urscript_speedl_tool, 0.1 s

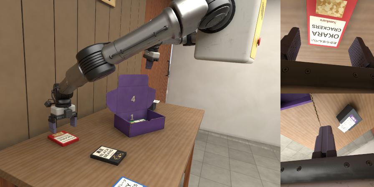R 59 67 1142, -13 98 17, -59 -21 78, 0. L -337 357 792, 0 100 0, 58 0 82, 94. Base. Camera 424, 2 21 98, 100 -8 0

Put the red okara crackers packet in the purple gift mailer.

speedl(in_tool([0.000, 0.000, 0.000, 0.00, 0.00, 0.00]), a=5) # right
rq_move(255) # right
speedl(in_tool([0.001, 0.000, 0.099, 0.00, 0.00, -0.09]), a=5) # left
rq_move(0) # left
set_base([0.000, 0.000, 0.00])
